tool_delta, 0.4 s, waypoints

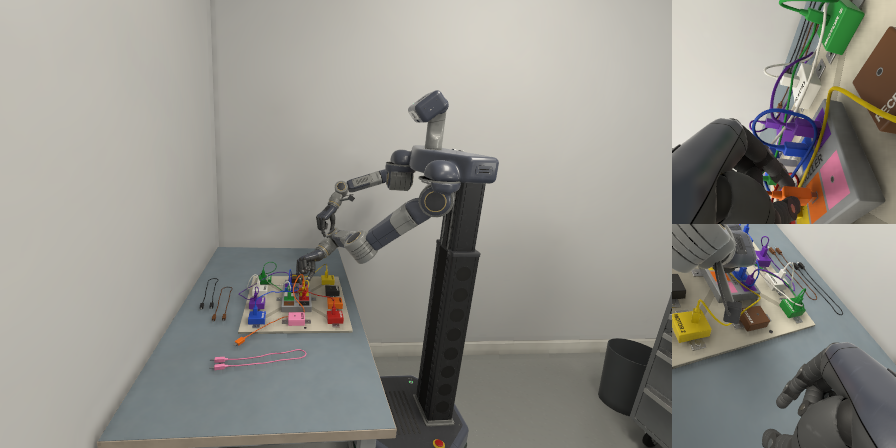R -13 521 1665, 9 99 -11, -75 0 -66, 11, tips 15 28 124, 15 65 126, 6 44 74, -10 41 66, -22 39 59. L -95 619 1323, -4 79 -62, 96 21 20, 0, tips 14 -37 123, 16 -56 125, 7 -45 63, -10 -43 56, -22 -42 51. Base. Camera 1485, 1 27 96, 100 -5 0

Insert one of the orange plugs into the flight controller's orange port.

R499500500t500500500i500500500m500500499r500500500l501501499 L505505510501499496501t506472487i506528485m500500500r500500500l500501501 B500500500
